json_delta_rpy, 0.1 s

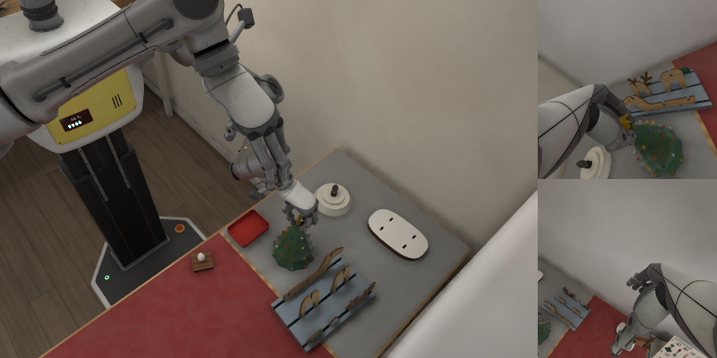R 611 105 650, 0 0 -100, 100 0 0, 104, tips 9 -10 133, 25 112 135, 7 113 135, -11 113 131. L 563 299 171, 0 0 -100, -92 -38 0, 11, tips 16 -37 133, 24 -64 135, 6 -64 135, -11 -60 132. Base. Camera 928 -168 1111, -45 43 -78, 67 74 2

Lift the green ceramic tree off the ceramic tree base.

{"left": {"position": {"x": 0.0, "y": 0.0, "z": 1.0}, "grip": 0.00, "thumb": {"thumb_x": 1.0, "thumb_y": 11.1, "thumb_z": 4.1}, "index": {"index_x": 0.9, "index_y": -7.0, "index_z": 3.0}, "middle": {"middle_x": 0.0, "middle_y": -4.0, "middle_z": 2.0}}}
